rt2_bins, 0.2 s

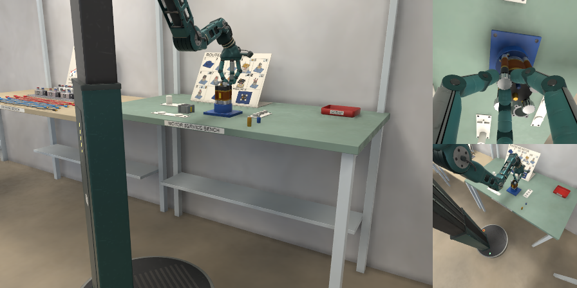R 516 291 1001, 0 1 -100, -99 -15 0, 19, tips 0 -18 152, 15 9 152, -15 9 153. Base. Camera -300 -1184 1166, 43 86 -26, 89 -45 0

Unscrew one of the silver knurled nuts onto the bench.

0 129 128 129 127 128 41 216 128 126 128 129 129 128 127 129 128 128 128 128
